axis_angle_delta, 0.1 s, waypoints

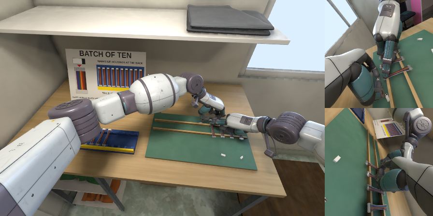R 655 -321 25, 42 -6 -90, 51 84 18, 0, tips 44 96 117, 40 137 149, 8 49 80. L 714 -244 19, -5 -5 -100, -8 100 -4, 3, tips 24 -40 133, 27 -73 135, 9 -55 80. Base. Head 0 46. Camera 202 0 631, 70 0 -72, 0 -100 0

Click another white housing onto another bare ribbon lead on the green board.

right position: 0.2 0.0 0.4; rotation: -0.80 0.45 -0.38 0.5; thumb: 0.0 0.1 0.1; index: 0.0 -0.2 0.1; middle: 0.0 0.0 0.0
left position: 0.1 0.0 0.0; gripper: 0.0; thumb: 0.1 -0.5 -0.3; index: 0.1 0.6 -0.3; middle: 0.0 0.0 0.0
base: 0.0 0.0 0.0
head: 0.2 0.1
